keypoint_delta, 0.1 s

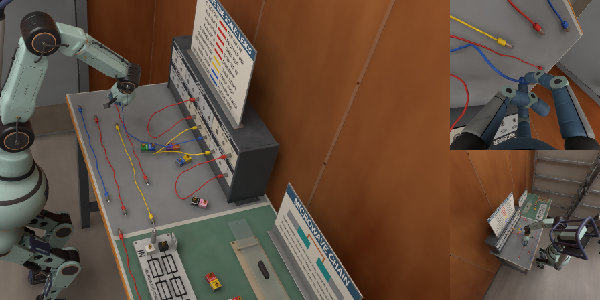R -208 1302 1586, -18 87 46, -39 -49 78, 17, tips 0 28 101, 11 2 143, -11 1 143. Base. Camera 1418, 11 68 72, 99 -16 0

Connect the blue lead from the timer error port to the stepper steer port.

R517481475514500502526505499t500500500i481497488m520498488 B500500500
